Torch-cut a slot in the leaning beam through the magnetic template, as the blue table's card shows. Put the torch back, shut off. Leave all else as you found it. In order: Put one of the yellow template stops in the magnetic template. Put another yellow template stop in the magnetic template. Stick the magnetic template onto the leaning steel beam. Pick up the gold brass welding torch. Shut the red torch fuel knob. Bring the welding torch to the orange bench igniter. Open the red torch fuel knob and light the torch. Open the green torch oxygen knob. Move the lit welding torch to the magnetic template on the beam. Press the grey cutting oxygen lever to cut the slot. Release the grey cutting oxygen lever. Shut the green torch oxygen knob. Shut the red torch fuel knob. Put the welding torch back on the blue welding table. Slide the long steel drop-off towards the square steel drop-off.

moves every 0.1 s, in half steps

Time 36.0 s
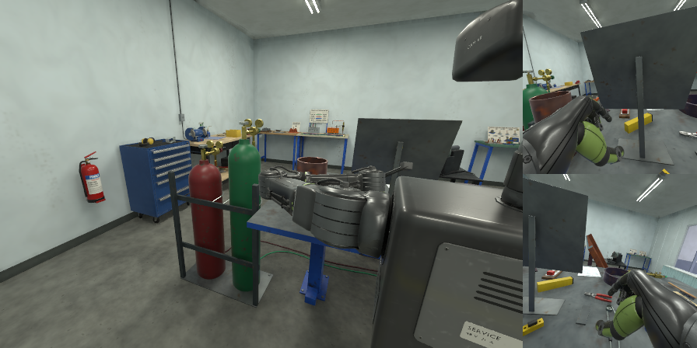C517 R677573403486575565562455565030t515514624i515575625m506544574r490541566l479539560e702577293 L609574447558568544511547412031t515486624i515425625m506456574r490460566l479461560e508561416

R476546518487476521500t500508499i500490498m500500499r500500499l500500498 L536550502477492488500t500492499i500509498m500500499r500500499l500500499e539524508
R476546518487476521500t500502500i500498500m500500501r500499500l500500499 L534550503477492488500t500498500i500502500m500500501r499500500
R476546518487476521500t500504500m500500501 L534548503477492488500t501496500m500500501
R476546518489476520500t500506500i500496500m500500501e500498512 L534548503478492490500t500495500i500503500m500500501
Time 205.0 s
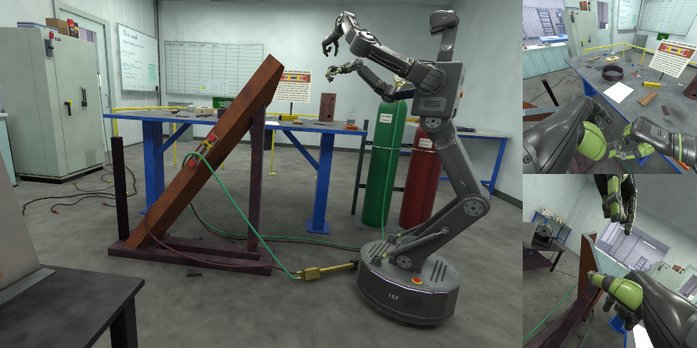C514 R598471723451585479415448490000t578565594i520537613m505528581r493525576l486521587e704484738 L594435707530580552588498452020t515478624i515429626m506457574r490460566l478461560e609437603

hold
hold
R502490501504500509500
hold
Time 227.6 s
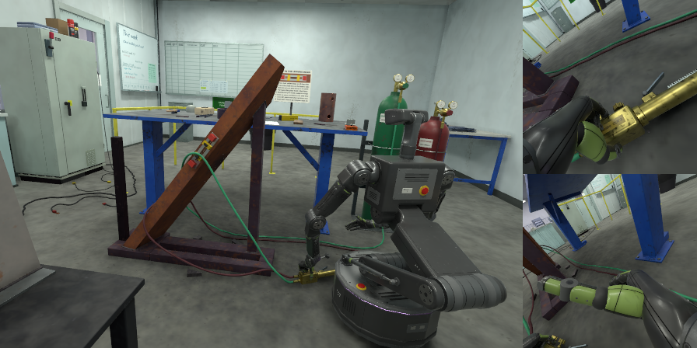C514 R662708703418549471468503595079t615506567i521600625m504600625r488601622l469599605e737650635 L585763644513599505531500405029t515483625i515421626m506457574r490460566l478461560e576646593

Lt500496500
Lt500496500
Lt500500499i500501500
Lt501488498i502515498m500500498r500500498l501500499
Lt502475493i503528493m500500497r500500497l501500497
Lt503466489i504536489m500500497
Lm500500497r500500497
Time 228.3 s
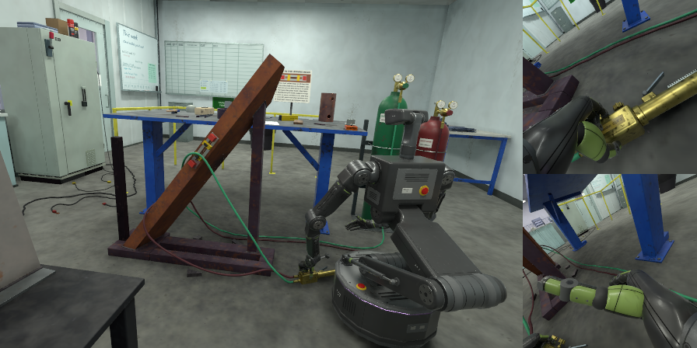C514 R662708703418549471468503595079t615506567i521600625m504600625r488601622l469599605e737650635 L585763644513599505531500405023t515478624i514423625m506457572r490460564l479461557e576646593

Lt504465488i506535489m500500497r500500497l500500498
Lm500500497l501500498
Lm500500497r500500497l501499498
L502496501t502466488i502536488m500500497r500500497l500499498
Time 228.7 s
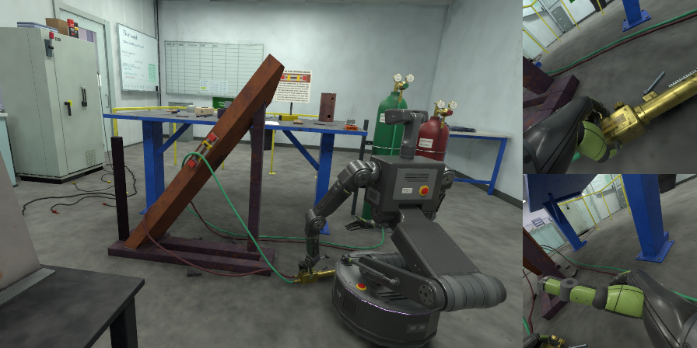C514 R662708703418549471468503595079t615506567i521600625m504600625r488601622l469599605e737650635 L584763644513599504532500405023t517478624i519423626m506456568r490460561l479460555e576646592

L507482503
L510466506499502502500m500500497r500499497l500500498
L507452511499502504500
L506440517501504504500m500499497l500499498
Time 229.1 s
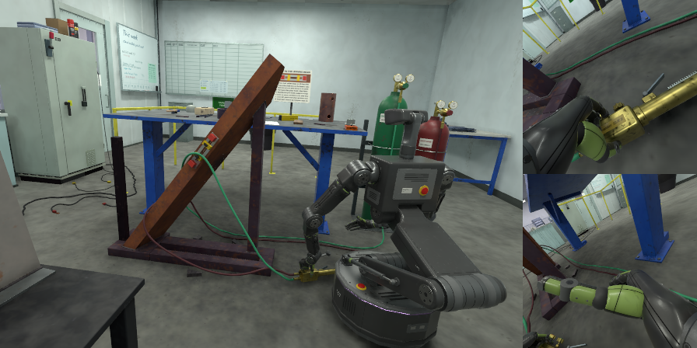C514 R662708703418549471468503595079t615506567i521600625m504600625r488601622l469599605e737650635 L586758645512599503531500405023t516478624i516423625m507456565r490459558l479460553e570642592

L505440519499506504500e456466514
L504444524499506504500r500499499e464468523
L504448526499506504500
L502448528499506506500
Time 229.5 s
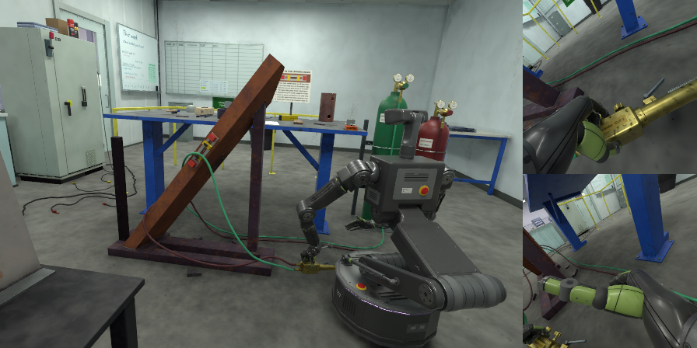C514 R662708703418549471468503595079t615506567i521600625m504600625r488601622l469599605e737650635 L587747649508600502528500404023t516478624i516423625m506455563r490458556l478459551e563635595

L504448528500506508500r499499499
L504450526498506509500
L505452521498506509500
L505456519499504506500
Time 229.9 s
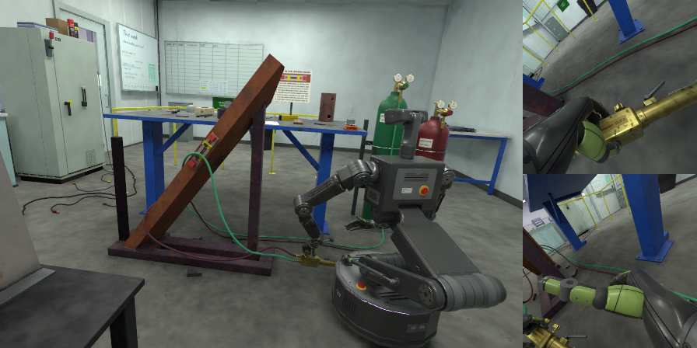C514 R662708703418549471468503595079t615506567i521600625m504600625r488601622l469599605e737650635 L587738655502600500524500403023t516478624i516424626m506455563r490458556l478458551e559629599

L504470509501502504500
hold
L500490500
hold
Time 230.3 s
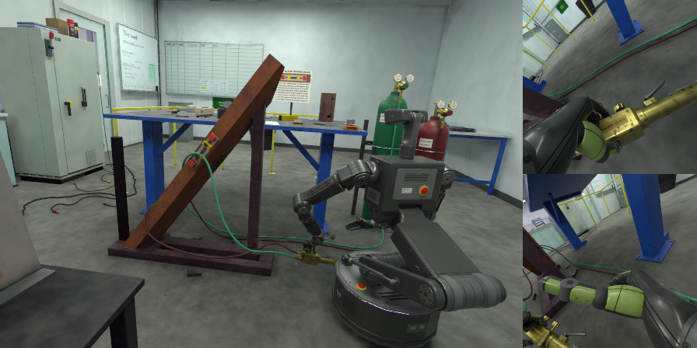C514 R662708703418549471468503595079t615506567i521600625m504600625r488601622l469599605e737650635 L588736656500600500523500403023t516478624i516424626m506455563r490458556l478458551e558628599

hold
hold
L501490504
hold
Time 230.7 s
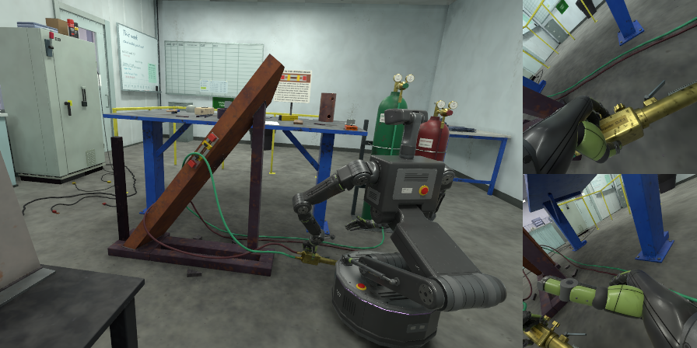C514 R662708703418549471468503595079t615506567i521600625m504600625r488601622l469599605e737650635 L588736656500600500523500403023t516478624i516424626m506455563r490458556l478458551e558628599

Lt504465487i503535488r500499500
hold
hold
hold
hold
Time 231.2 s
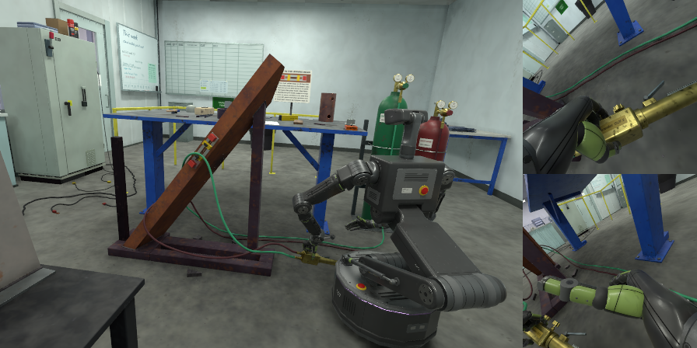C514 R662708703418550471468503595079t615506567i521600625m504600625r488601622l469599605e737650635 L588736656500600500522500403023t514478624i514424625m506455563r490457556l478458551e558628600

hold
L501474506505502505500
L507458513511506510500e493492504
L512444518516508515500e491488506
L516440517516510517500
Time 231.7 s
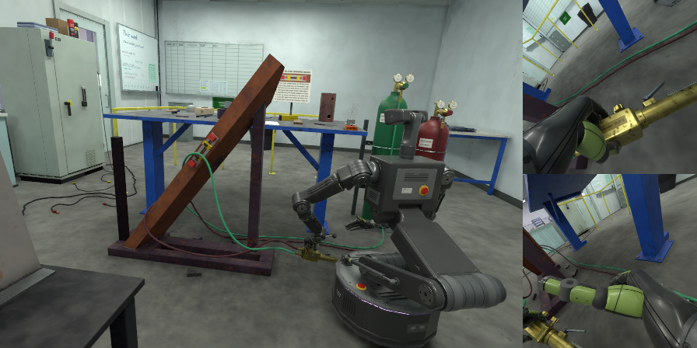C514 R662708703418549471468503595079t615506567i521600625m504600625r488601622l469599605e737650635 L589730659494600506518507402023t514478624i514424625m506455563r490457556l478458551e557626600

L519436518516510517500
L521436520516512517500
L523436519518512516500
L525438519518512516500
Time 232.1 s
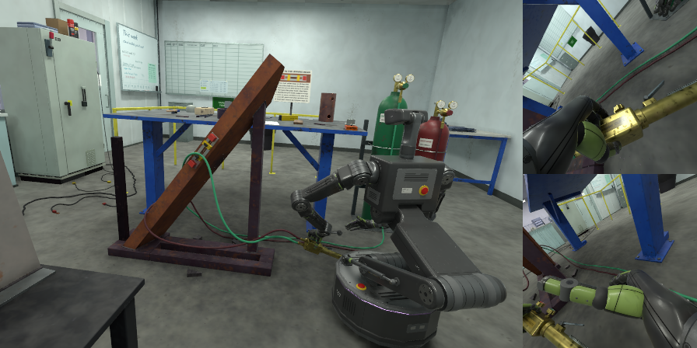C514 R662708703418549471468503595079t615506567i521600625m504600625r488601622l469599605e737650635 L593718663483597518508520402024t514478624i514424625m506455563r490457556l478458551e555624600

L525440521516512517500
L527444520516514515500e501496514
L529442520518514514500e501496514
L530444515518514514500e502498510
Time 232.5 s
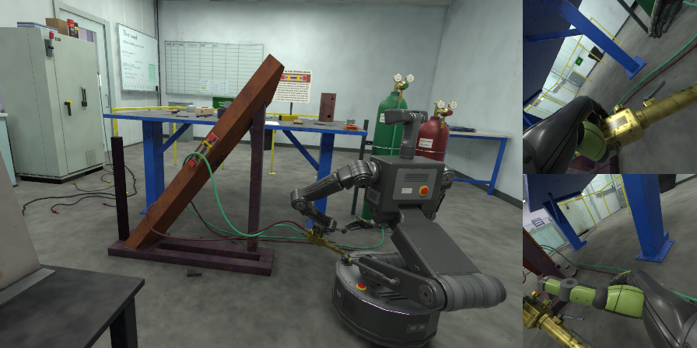C514 R662708703418549471468504595079t615506567i521600625m504600625r488601622l469599605e738650635 L598707668474591531495531405024t515479624i514425625m506455563r490457556l478458551e555623602

L530446515516514515500
L533446517516514515500
L535448517517516512500
L536448514517516512500
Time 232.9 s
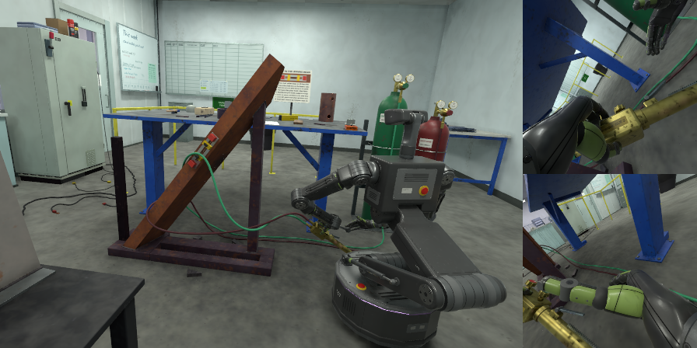C514 R662708703418549471468503595079t615506567i521600625m504600625r488601622l469599605e737650635 L604697673469584544480540410024t515480625i514425625m506455563r490457556l478458551e555623604

L536450514515516513500
L536450514515516513500i506532489
L536452512515516513500e508498519
L538452512515518513500
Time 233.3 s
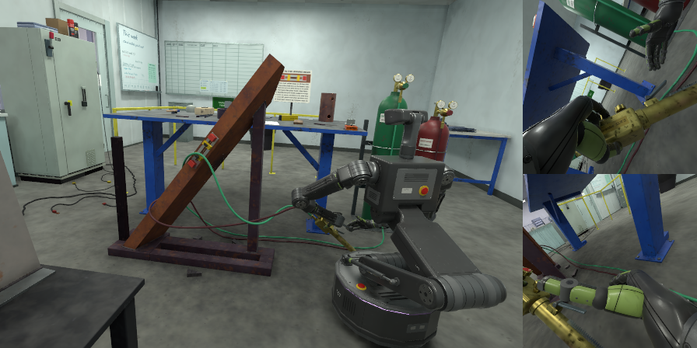C514 R662708703418549471468503595079t615506567i521600625m504600625r488601622l469599605e737650635 L610689676467577555467545417024t516480625i516426625m506455563r490457556l478458551e556623607

L540456511515518513500
L539460509513516511500
L535462508512516509500
L530466507511514510500
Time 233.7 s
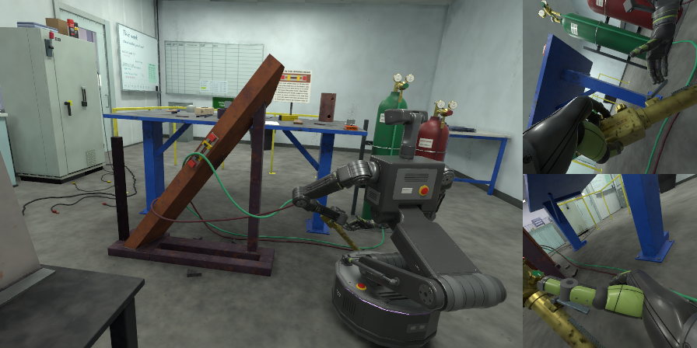C514 R662708703418549471468503595079t615506567i521600625m504600625r488601622l469599605e737650635 L619680680468567567451549428025t518480625i519426625m506455563r490457556l478458551e558623610

L524474505508510506500
L519478504505508505500
hold
L506490499502502500500
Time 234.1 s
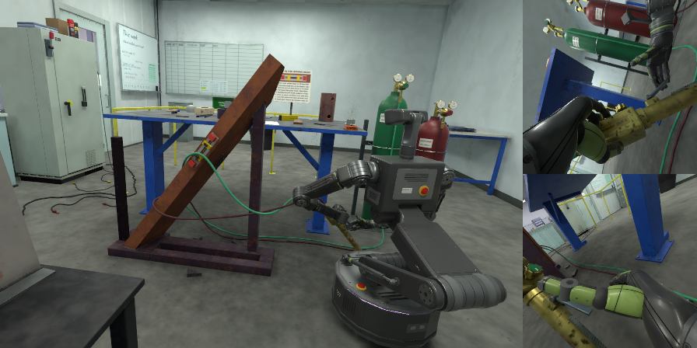C514 R662708703418549471468503595079t615506567i521600625m504600625r488601622l469599605e737650635 L622677682469562571445550433025t518480625i519426625m506455563r490457556l478458551e558623611

hold
hold
hold
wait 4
R499500496
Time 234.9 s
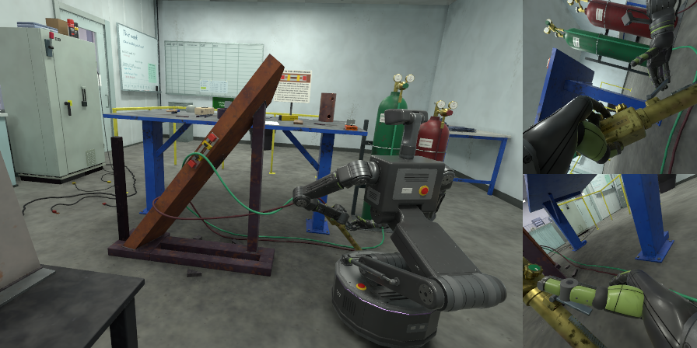C514 R662708703418549471468503595079t615506567i521600625m504600625r488601622l469599605e737650635 L622677682469562572445550433025t518480625i519426625m506455563r490457556l478458551e558623611

R492508485
R485516473499502502500
R480524466497504503500
R477526464
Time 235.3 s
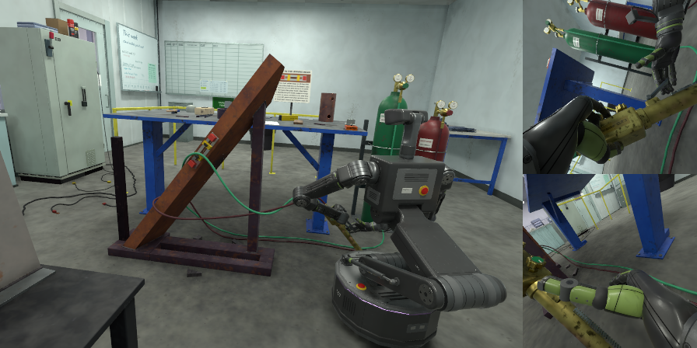C514 R660711699417549471469504595079t615506567i521600625m504600625r488601622l469599605e736652632 L622677682469562572445550433025t518480625i519426625m506455563r490457556l478458551e558623611

R476526460499502502500
R476526460499502502500
R474526461499502502500
R473524465
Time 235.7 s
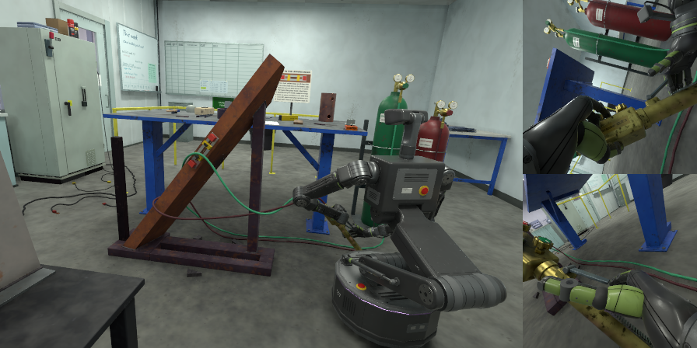C514 R654718690416547472471505596079t615506567i521600625m504600625r488601622l469599605e731654626 L622677682469562572445550433025t518480625i519426625m506455563r490457556l478458551e558623611

R474522467
R475518471
R480514476
R486508483
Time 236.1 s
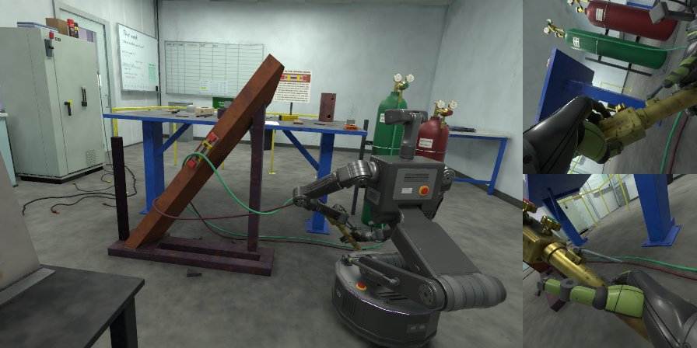C514 R649723683416547472471506596079t615506567i521600625m504600625r488601622l469599605e726656623 L622677681469562572445550433025t518480625i519426625m506455563r490457556l478458551e558623611

R494504491
Lt503462486
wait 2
R500498498
R497500495
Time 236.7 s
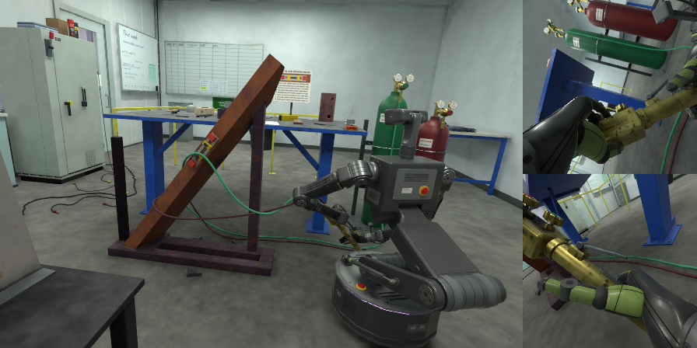C514 R648723682416547472471505596079t615506567i521600625m504600625r488601622l469599605e725656622 L622677681469562572445550433025t518480625i519426625m506455563r490457556l478458551e558623611

R494502493
R495504495
R495502495500502500500
R494500493
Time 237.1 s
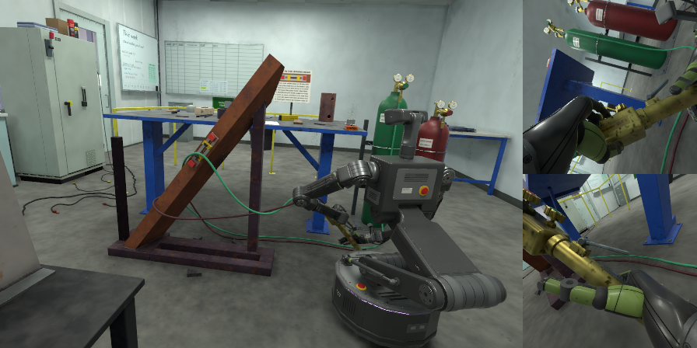C514 R647724681416547473472506596079t615506567i521600625m504600625r488601622l469599605e724656621 L622677681469562572445550433025t518480625i519426625m506455563r490457556l478458551e558623611

R494502491
R500498500 L501492498
R502496501 Lt503461486i500530490
hold
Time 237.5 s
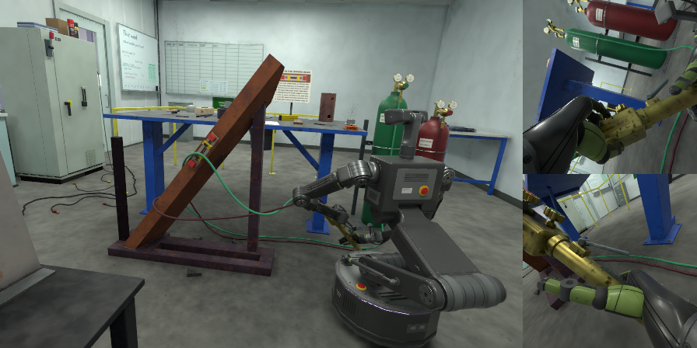C514 R647724681416547472472506596079t615506567i521600625m504600625r488601622l469599605e724656621 L622677681469562572445550433025t518481625i518427625m506455563r490457556l478458551e558623611

hold
hold
Li505528491
Ri500498500m500498500r500497500l500499501
Ri500491501m500485500r500485501l498493503
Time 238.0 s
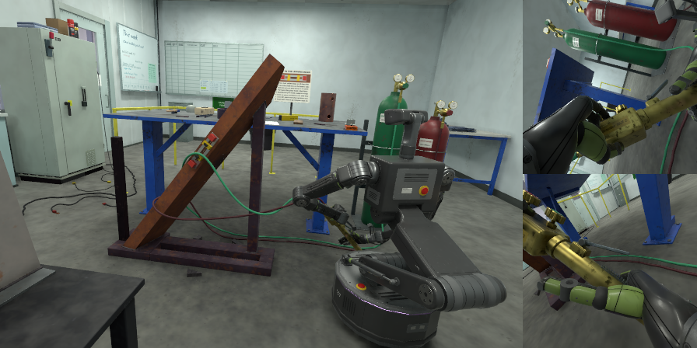C514 R647724681416547473472506596079t615506567i521599625m504599625r488600622l469599605e724656621 L622677681469563572445550433025t518482625i516427625m506455563r490457556l478458551e558622611

Ri501485502m499487501r498485501l497487505
Ri503485501m498488500r496485501l497487504
Ri503485501m500486498r498485499l498487504
Ri502485499m501486497r500486498l499487502
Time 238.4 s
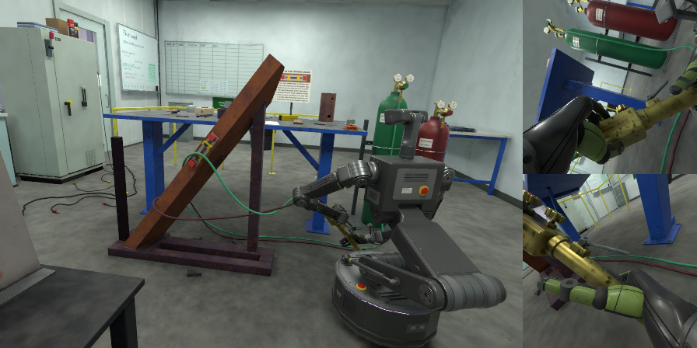C514 R647724681416547473472506596062t615506567i523582627m503583625r484581623l466585610e724656621 L622677681469562572445550433025t519482625i516427625m506455563r490457556l478458551e558622611

Ri500485499m501486497r501486498l500487502
Ri499485498m501487496r502486497l500487501
Ri499486497m500487495r502487496l501487500
Ri498486496m500487494r502487495l502487499 Lt501461486i503529490
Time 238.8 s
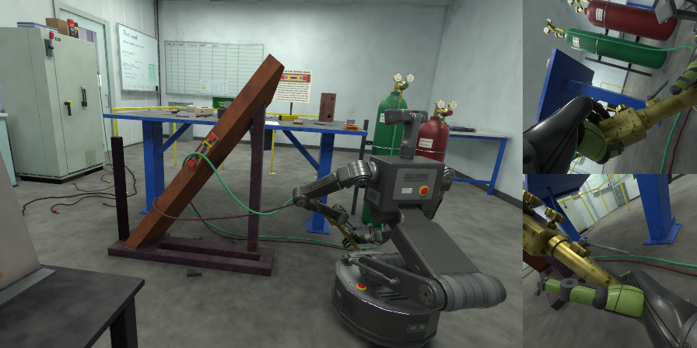C514 R647724681416547473472506596043t615506568i523563625m505565620r487563619l466568612e724656621 L622677681469562572445550433025t519482625i516427625m506455563r490457556l478458551e558623611

Ri498486495m500488494r501488494l503487499
Ri498487494m501489493r501488494l504488498
Ri498487493m501489492r502489493l504488497
Rt499504502i499491497m500490492r502489492l505488496
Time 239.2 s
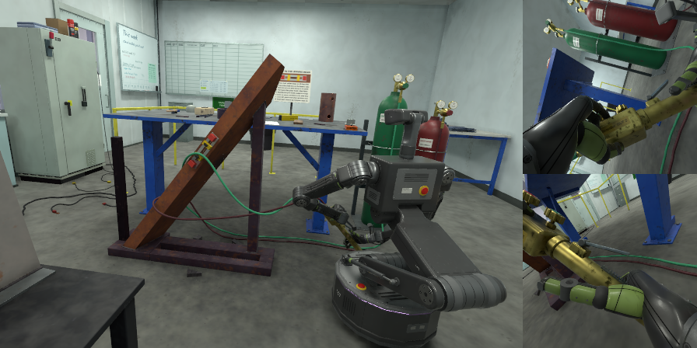C514 R647724681416547473472506596026t614506568i520545617m506549610r489547610l471550609e724656621 L622677681469562572445550433025t518482625i516427625m506455563r490457556l478458551e558623611

Rt490509516i499495500m500490492r502490492l505489496
Rt488521519i500500502m499491491r501490491l504489495
Rt486525518i500503503m500492491r501491491l503490494
Rt485528513i500499499m500492491r501492491l502493496
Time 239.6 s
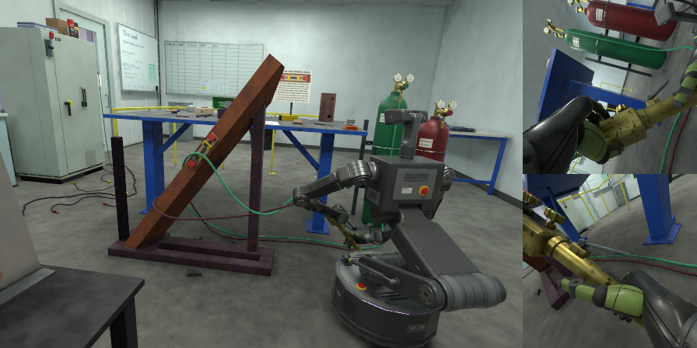C514 R647724681416547472472506596000t602528587i520546620m505537600r490534599l474536603e724656621 L622677681469563572445550433025t518482625i516427625m506455563r490457556l478458551e558623611

Rt483528509i500495496m501493490r501493490l503495496
Rt482527505m501494489r501493490l504497497
Rt484527500m500495489r501494490l504499497
Rt485526499m500496490r501495489
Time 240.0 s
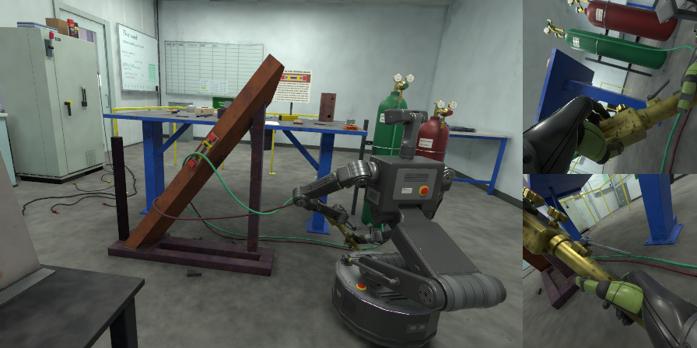C514 R647724680416547472471505596000t591543595i521543617m506531588r491527588l477532599e724656621 L622677682469562572445550433025t518481625i516427625m506455563r490457556l478458551e558623611

Rt487523499m500498492
Ri499496498m500500494r500499493l501501499
Rm500500494r500500495
Rt487521500m500499493r500501495l501502500
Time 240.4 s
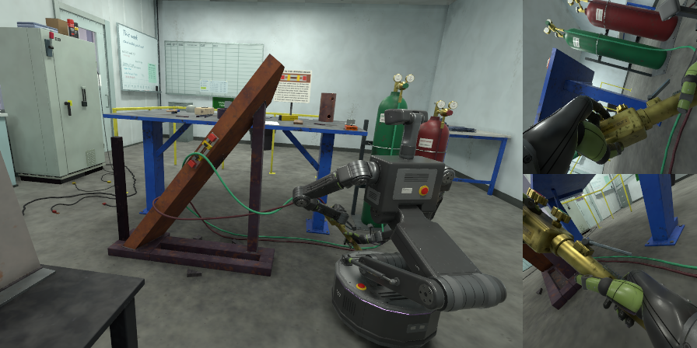C514 R647724680416547472470503595000t591546594i519544618m505529582r492524579l478532597e724656621 L622677682469562572445550433025t518481625i516427625m506455563r490457556l478458551e558623611

R503498505t488519499m501499492r500501495
R507486513497504497500t491517497 L501482496503500497500t501461486i503530490
R511470520502502491500r500501495 L497470497509498494500
R515452529509502486500t493516495m500500496r500501495 L493458497512498489500
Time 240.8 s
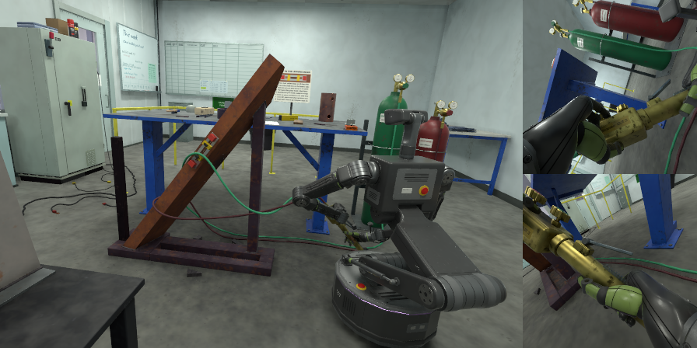C514 R647721682418550474470502595000t587548597i519544617m506528579r492525576l478534598e726656620 L622674682471561574447554435025t518481625i518427626m506455563r490457556l478458551e558622610

R521442536512502483500t494515495 L489454498515498486500
R522440540514502482500t495514495m500501497 L488456501519498485500
R522442542514502482500t496513495m500501498 L487462499519498483500
R522446540515502484500 L490466500519500483500
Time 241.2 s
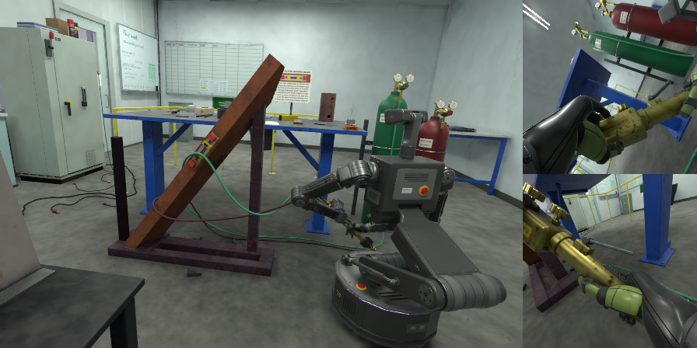C514 R650709689425563480469494595000t588548596i519544617m506528579r492526576l478534598e740654625 L620666683477554581455568442025t518481625i518427626m506455563r490457556l478458551e556621607

R522444542517502484500 L488468501519498483500e497498495
R522444540517502484500 L488472503519498485500e500500498
R522442542517502484500 L488474503521498485500e501504498
R522442540517502484500 L490476502521498483500
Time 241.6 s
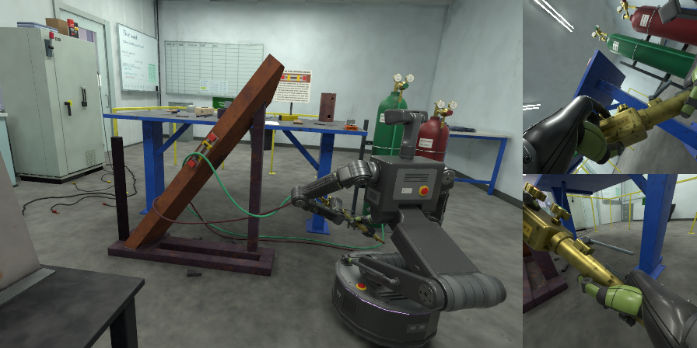C514 R654699696433573489467484593000t588549596i519544617m506528579r492526576l478534598e745651628 L619661685482544588463580453025t518481625i518427626m506455563r490457556l478458551e555622607

R520440543517502484500 L490476502519498483500
R520438541517502484500 L491476504519498483500
R520436541519502483500 L491478504519498483500
R520434541519502483500 L491478506519498483500
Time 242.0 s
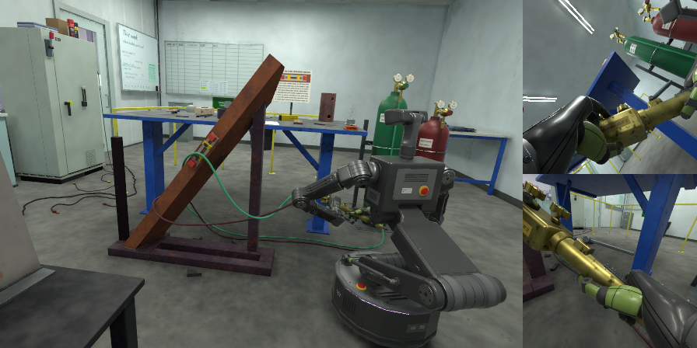C514 R657689704442581499465475590000t588549596i519544617m506528579r492526576l478534598e745652628 L618657687487534593474589464025t518481625i518427626m506455563r490457556l478458551e557623607

R517434539517502486500 L491480506519498483500
R516438535515502486500 L493482506517498486500
R516442531515502486500 L493484504515498486500
R513448528512502489500 L495486503514498489500
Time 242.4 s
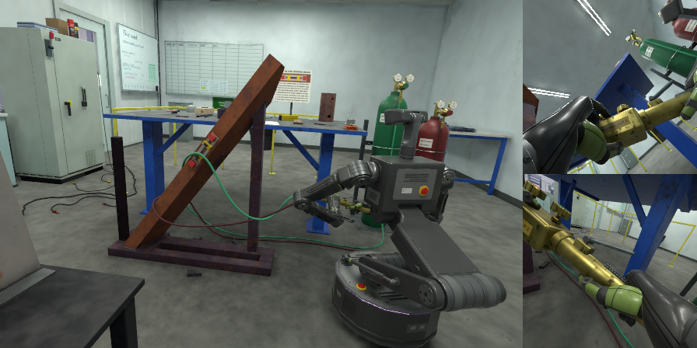C514 R659680710451586509462469587000t588549595i519544617m506528579r492526576l478534598e745651630 L617653690489524597484595475025t517481625i518427626m506455563r490457556l478458551e559626608

R511454522510502491500 L494490501510498491500
R510466516 L496494499507498494500
R509476510
hold
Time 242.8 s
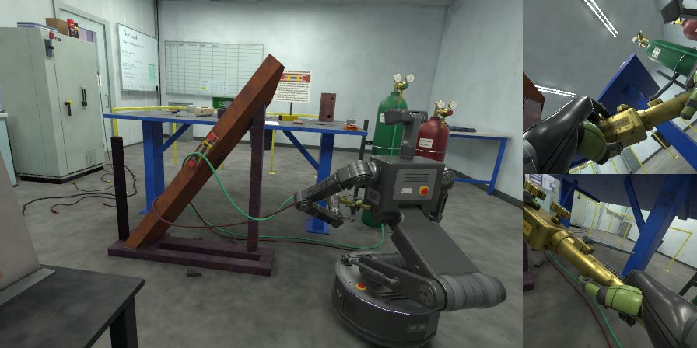C514 R660676711453588512460467586000t588549595i519544617m506528579r492526576l479534598e745650632 L618652691490520597487597478025t517481625i518427626m506455563r490457556l478458551e561627609

hold
L501494498500500500500
hold
hold
L497498495
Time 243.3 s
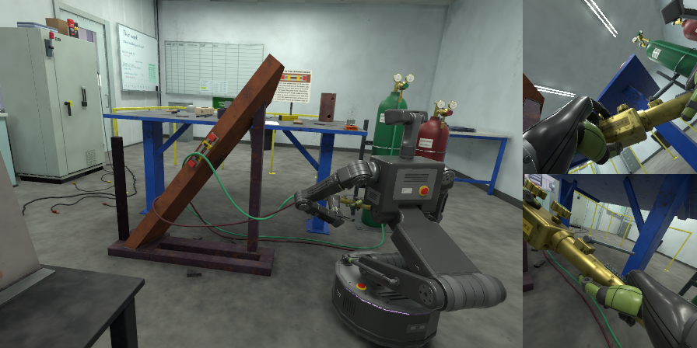C514 R660676712453587512461467586000t588549595i519544617m506528579r492526576l479534598e745650632 L618651691490520597487597478025t516481625i518427626m506455563r490457556l478458551e561627609

hold
L497502495t501480495i500516496
Lt499500500i500501500
Lt500502500i500498500
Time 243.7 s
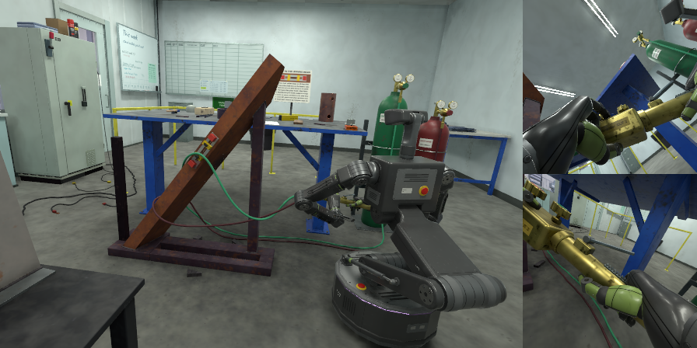C514 R660676712453588512461467586000t588549595i519544617m506528579r492525576l479534598e745650632 L618652691490520597487597479027t516483625i518427626m506455563r490457556l478458551e561627609

Lt500503500i501495500
Lt500508499i500488500m500501503r500501502l500501501
Lt499506499i498492500m500500506r500500504l500501504
Lm500502507r500501504l500501503
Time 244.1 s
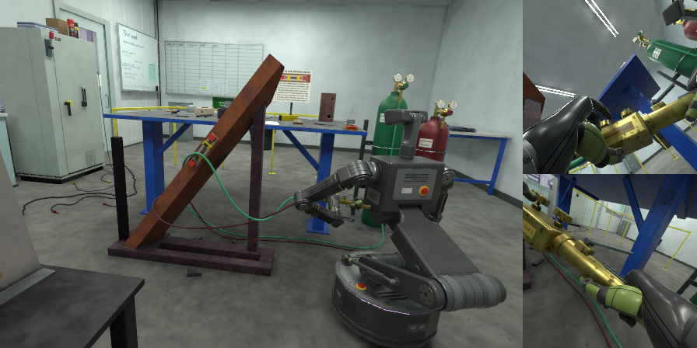C514 R661677712455588513461468586000t586549597i519544618m506528578r492525575l478534598e744650632 L618651691490520597487597479041t516492624i518417626m506456566r490458558l478459553e560627609

Lt499500500m500500506r500503504l501501505
Li499500500m500500505r500502504l501501504
R500484500499498504500 Lt500497500m500499504r500501505l501501504
Lt500497500e500494510
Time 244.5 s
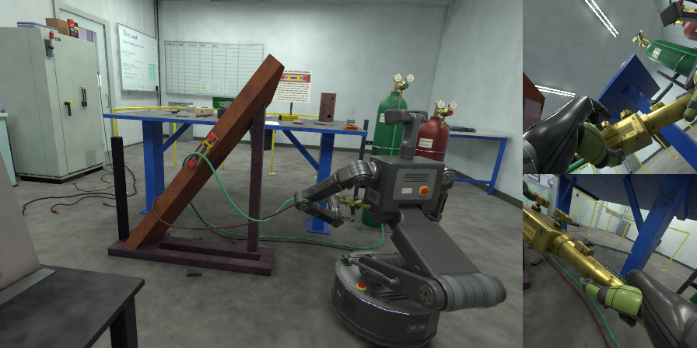C514 R660676713455588513461467586000t586549598i519544618m506528578r492525575l478534598e744650632 L618652690490520597487597479041t515493624i516417626m506456573r490460563l479461558e560627609

L502498500500498500500r500500502e502484528
Lr500500501l500500501e504476542
Lt501498501r500500501e505470546
Le507470546
